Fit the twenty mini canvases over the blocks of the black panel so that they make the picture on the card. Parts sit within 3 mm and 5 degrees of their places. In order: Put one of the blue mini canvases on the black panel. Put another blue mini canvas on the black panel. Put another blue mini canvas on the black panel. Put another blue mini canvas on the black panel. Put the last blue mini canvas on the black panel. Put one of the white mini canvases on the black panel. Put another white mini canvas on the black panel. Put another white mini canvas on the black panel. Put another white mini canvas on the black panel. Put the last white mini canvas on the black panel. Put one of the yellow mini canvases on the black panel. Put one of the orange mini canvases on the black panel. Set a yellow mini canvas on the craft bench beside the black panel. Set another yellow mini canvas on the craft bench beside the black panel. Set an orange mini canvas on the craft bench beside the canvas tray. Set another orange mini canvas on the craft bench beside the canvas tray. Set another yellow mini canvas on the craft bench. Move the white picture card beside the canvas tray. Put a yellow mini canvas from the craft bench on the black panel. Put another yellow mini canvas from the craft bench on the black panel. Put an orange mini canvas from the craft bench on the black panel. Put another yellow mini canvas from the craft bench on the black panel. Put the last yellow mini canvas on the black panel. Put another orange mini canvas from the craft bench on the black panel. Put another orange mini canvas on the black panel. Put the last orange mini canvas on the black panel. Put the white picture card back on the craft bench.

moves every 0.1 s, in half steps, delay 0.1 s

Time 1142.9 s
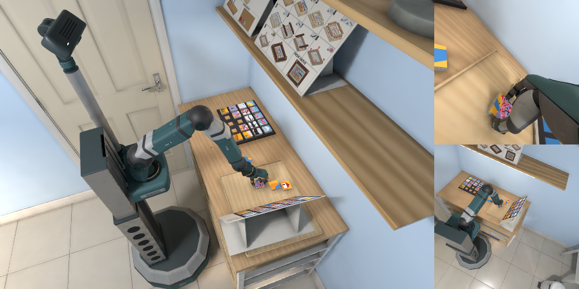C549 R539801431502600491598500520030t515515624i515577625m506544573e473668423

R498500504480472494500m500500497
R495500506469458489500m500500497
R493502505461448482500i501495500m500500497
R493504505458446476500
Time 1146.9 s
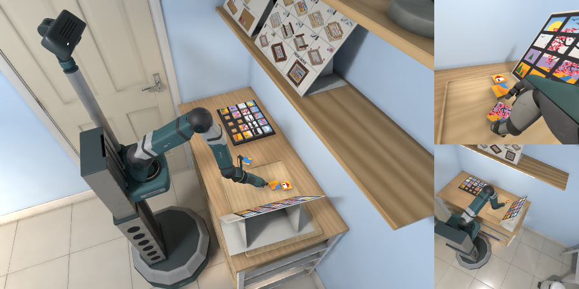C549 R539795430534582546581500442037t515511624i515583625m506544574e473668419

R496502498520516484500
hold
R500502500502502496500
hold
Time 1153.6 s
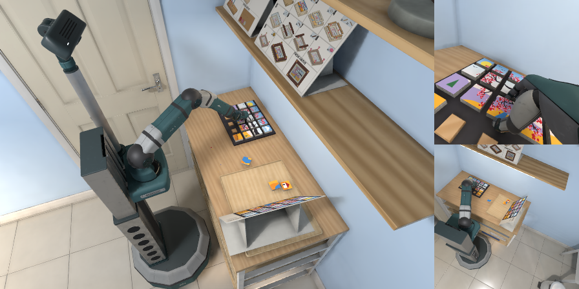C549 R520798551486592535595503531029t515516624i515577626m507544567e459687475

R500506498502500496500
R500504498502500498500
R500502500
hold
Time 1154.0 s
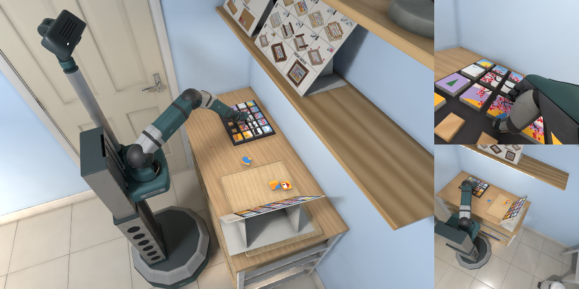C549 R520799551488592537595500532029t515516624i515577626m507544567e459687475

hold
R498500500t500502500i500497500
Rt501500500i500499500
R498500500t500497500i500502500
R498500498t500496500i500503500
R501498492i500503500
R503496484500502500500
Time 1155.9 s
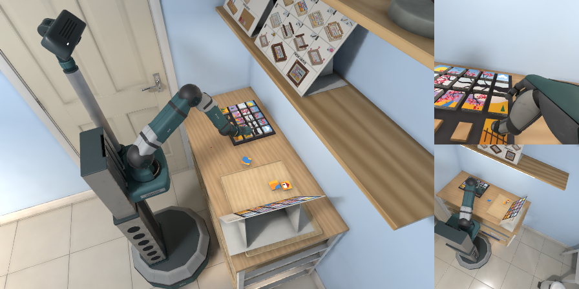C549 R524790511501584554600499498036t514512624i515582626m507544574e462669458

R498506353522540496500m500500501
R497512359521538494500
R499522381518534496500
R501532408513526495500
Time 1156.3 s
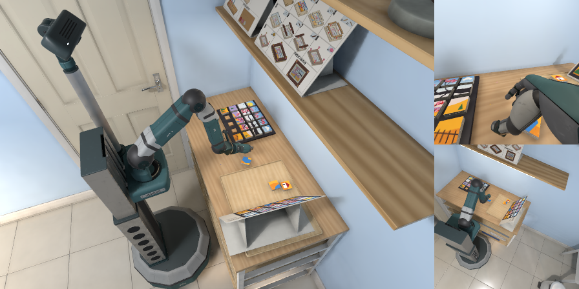C549 R524791482520574564596500471036t515511624i515582626m507544574e467668447

R501530444506516497500
R500522474
R501510492
hold
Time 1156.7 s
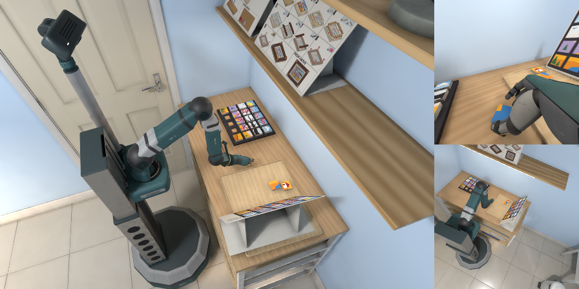C549 R524796470529570565591500459036t515511624i515582626m507544575e473674442

hold
hold
R500512500
R500524500
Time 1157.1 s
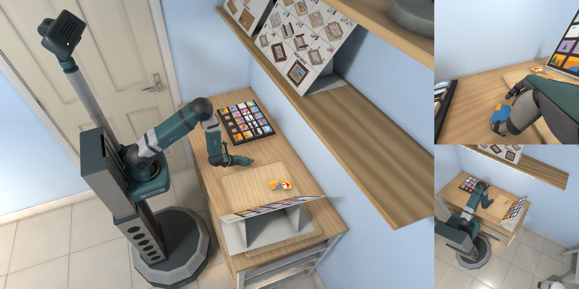C549 R524796469529570565591500459036t515511624i515582626m507544575e473674442

R500530498
R502528498
R500518498
R500506500
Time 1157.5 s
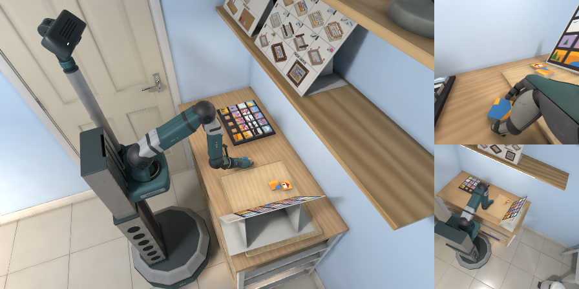C549 R524802469529570565591500459036t515511624i515582626m507544575e476679443

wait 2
Rt500505500i500496500
hold
Ri500496500
Rt500504500i500495500
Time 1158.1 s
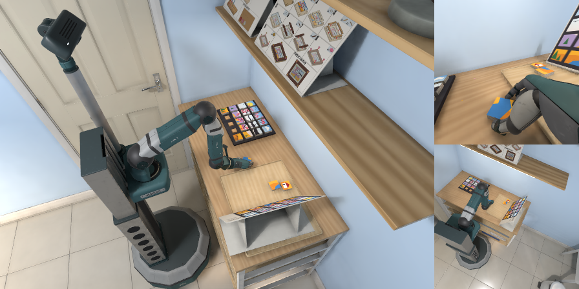C549 R524802469529570565591500459032t515514624i515580626m507544575e476680443

Ri500495500
Rt501502500i501497499m500500499
Rt501504500i501495499m500500497
Ri501496499
R500500504498498502500t500506500i500495500m500500497
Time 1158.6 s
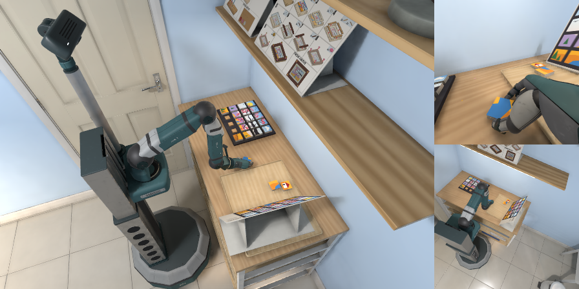C549 R524802469529570565591500459030t515515624i515577625m507544573e476680443

R499498508492494503500m500500497
R498496520479484508500t500506499m500500497
R499496532467472511500
R498494542457460512500i501494499m500500497
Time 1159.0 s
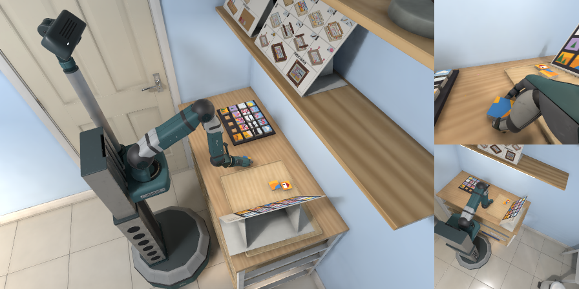C549 R524802472522577560594500466029t515516625i515578626m507544569e474677443

R496494546453452510500
R494496544455450508500
R494498538461454504500
R497494528474466502500
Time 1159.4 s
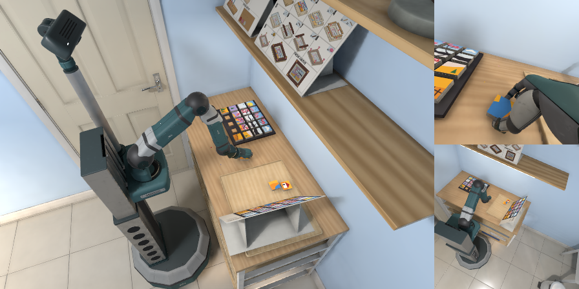C549 R522802480501593536600500498029t515516624i515577625m507544567e469671447

R499488516486482499500
R499470506
R498444502
R495438512500498500500
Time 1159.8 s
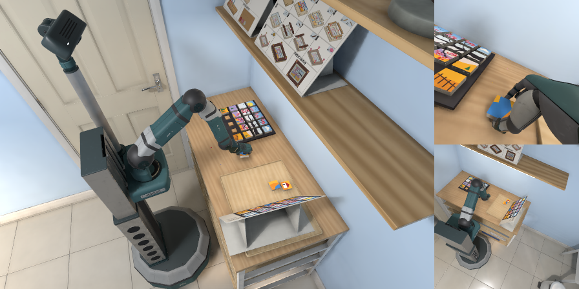C549 R522798482497596527599500510029t515516624i515577625m507544567e466668448

R491456531502496502500
R484480563504494502500
R477494596508490505500
R470498622508486505500
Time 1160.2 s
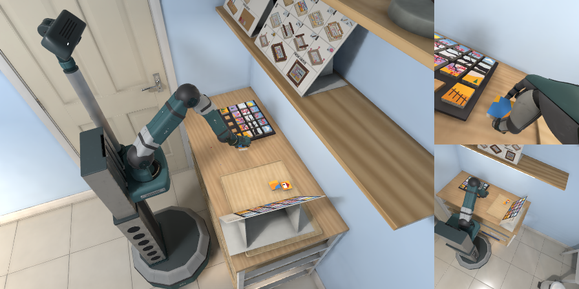C549 R519790491495596529599501514029t515516624i515577625m507544567e461661448

R465500633510486505500
R465500637510486505500
R463500637510488505500
R463502635510488505500
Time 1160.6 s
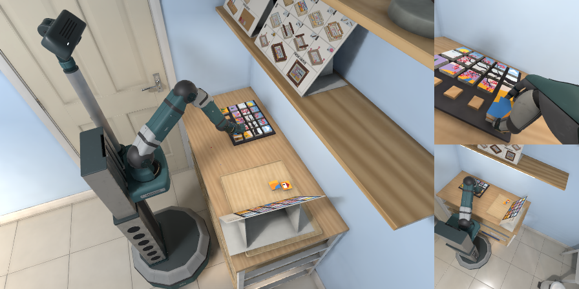C549 R513790517489594533597503524029t515516624i515577625m507544567e457665459

R464508631510490505500
R471514612508492505500
R478522580506496503500
R488522545504498502500
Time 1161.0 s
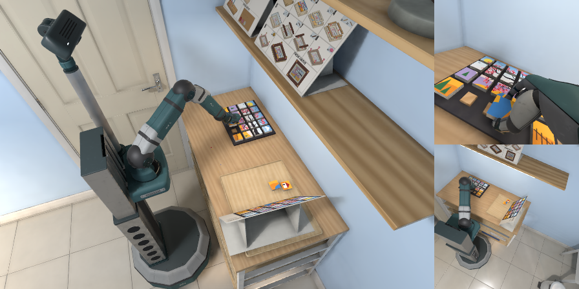C549 R506792542483591537595505530029t515516624i515577625m507544567e453672471

R494514518
R498506504502500500500
hold
hold
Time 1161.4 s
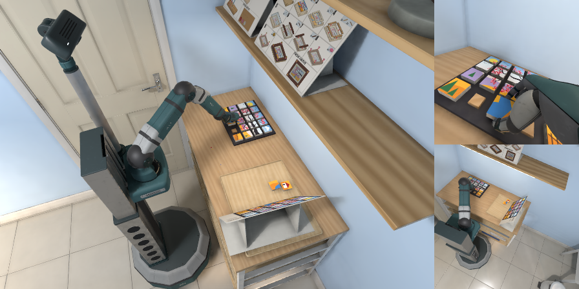C549 R505795546482591538595506531029t515516624i515577625m507544567e453676474

hold
R502504500
R502508502
R502512502
R500510500
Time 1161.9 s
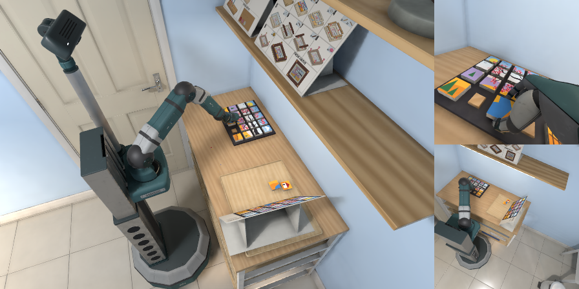C549 R505796546482591538595505531029t515516624i515577625m507544567e453677474

R500508498502500498500
R498506496504500496500
R498506496504500496500
R498506498504500496500
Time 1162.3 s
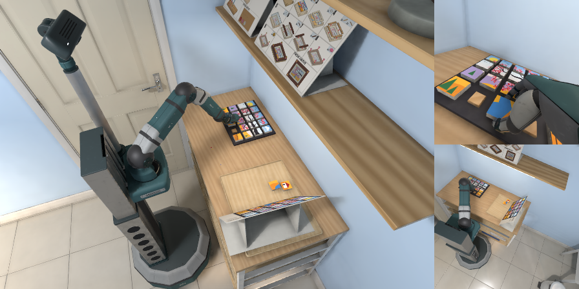C549 R505797546484590539595504531029t515516624i515577625m507544567e454678475

R500506498504500496500
R498506498504500496500
hold
hold
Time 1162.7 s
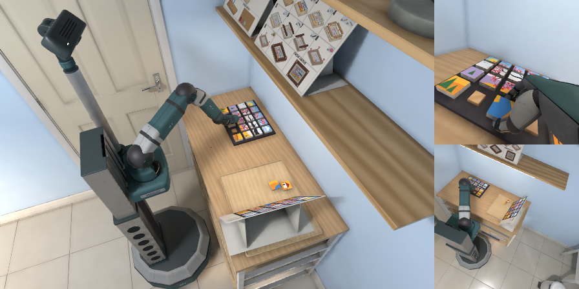C549 R505799545486590542595500531029t515516624i515577625m507544567e454679475

hold
Rt501504500i500496500
R498500500t500501500i500499500
Rt500499500i500501500
R500500498t500496500i500503500
R503498492
R506496482500502500500
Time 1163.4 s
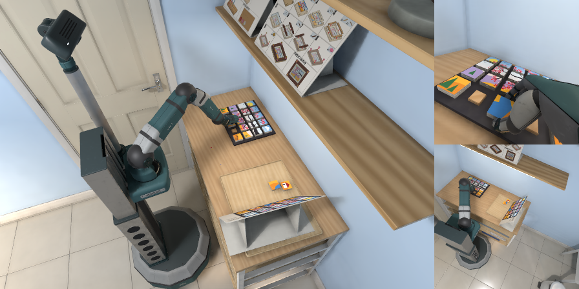C549 R504799545486589542595500531031t515515624i515579625m507544567e454679475

R509486469500504500500
R512476459500506500500m500500502
R514464459500508500500m500500505
R514458461500506500500t500507500i500494500m500500507
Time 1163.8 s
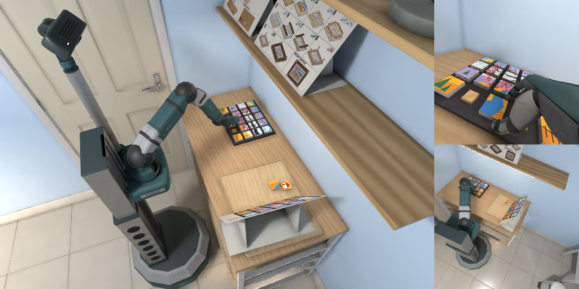C549 R506796540488590543596500528034t515513624i515581625m507544567e454676472

R516470459496504500500t500513500i500488500
R521486452492502499500i500488500
R533498427488502497500t500510500i500489500
R547498402482502496500t500502500i500495500
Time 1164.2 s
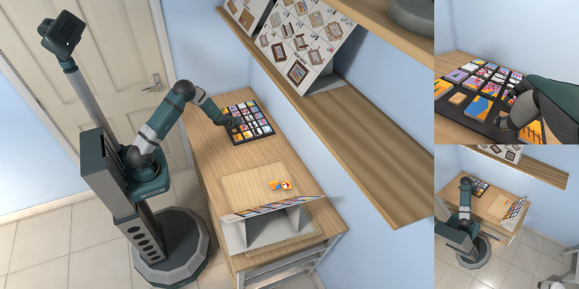C549 R509790531489591541597500525020t515522624i515571626m507544574e454669467

R555498383480502496500t500502500i500496500
R560498377478502494500t500503500
R560498373478500494500t500499500
R560498373476500496500t500504499i500494499m500500499
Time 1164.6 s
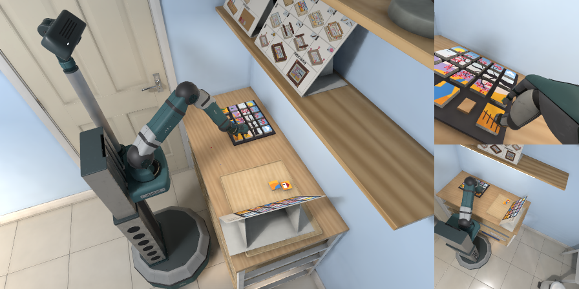C549 R520790509493595529597500524013t515526624i515565626m507544574e459666457

R560500371476498496500t500502500i500499500m500500501
R562500371476498494500t500504499i500496499m499500500
R560500371478498494500t500501500i500502500m500500501
R560498371478496494500
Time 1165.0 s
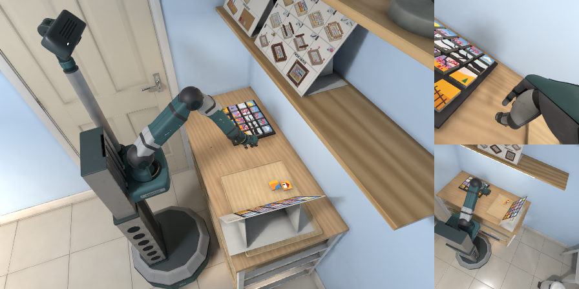C549 R532790483497599514597500525009t515529624i515562625m506544574e464664446

R560500371476496494500
R560500371478496494500
R560500371478496494500
R560500371476494494500
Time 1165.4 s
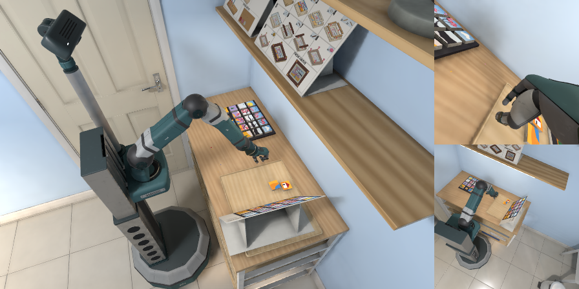C549 R544790457501600498596500527009t515530624i515564625m507544574e469665434

R558502371476494494500
R556506373478494494500
R548512392483496492500
R536522417486496495500
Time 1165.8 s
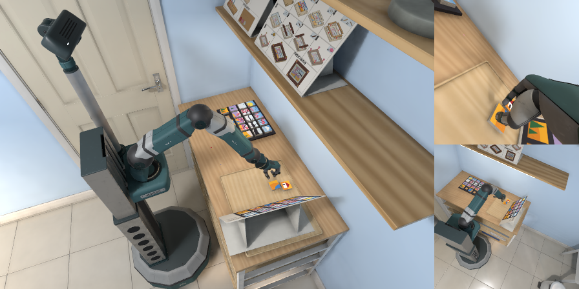C549 R557790431505598483595501531009t515530624i515564625m507544574e474668423

R521522452492498497500
R508516479496500498500
R503508492
hold
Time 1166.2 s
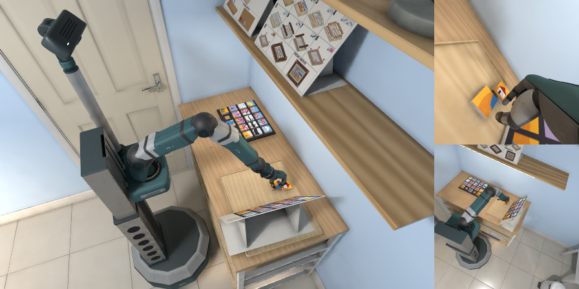C549 R562794420508597477595500532009t515530624i515564625m507544574e477673418

hold
hold
R498506500
R498514500
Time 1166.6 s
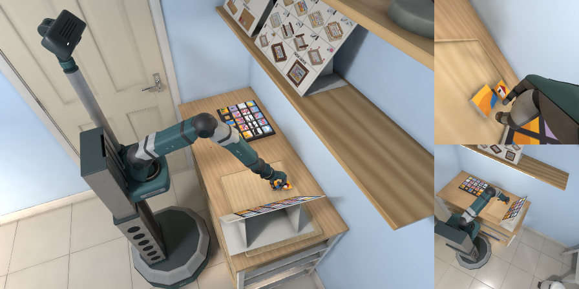C549 R562795419508597477595500532009t515530624i515564625m507544574e477674418

R500524500
R500526502
R497520506
R497510512502500500500
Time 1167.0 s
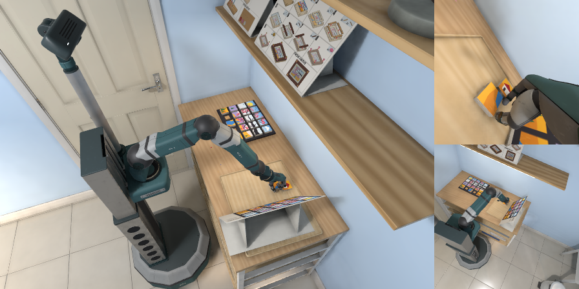C549 R562799420508597477595500532009t515530624i515564625m507544574e479677418

R492504519
R492500523504500502500
R494498520
R497496512
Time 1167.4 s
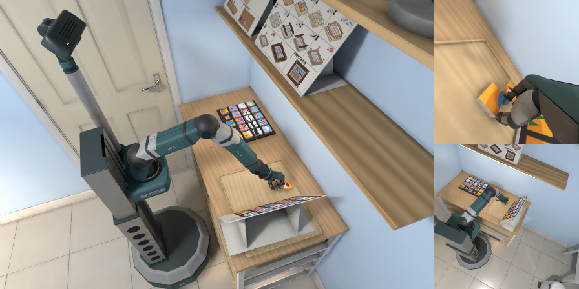C549 R560800423507597479595500532009t515530624i515564625m507544574e479677420

R500484502
R500472498t500493500i500508500
R497472506t500481500i500519500
R492480519502500500500
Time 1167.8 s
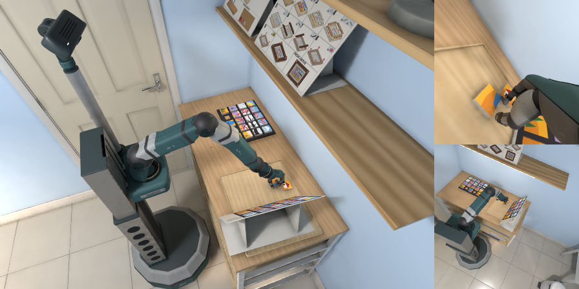C549 R560796424507597479595500532014t515527624i515567625m507544574e478675420

R489490533506500501500
R486496539506500503500t500495500
R489500529504500502500
R497500516
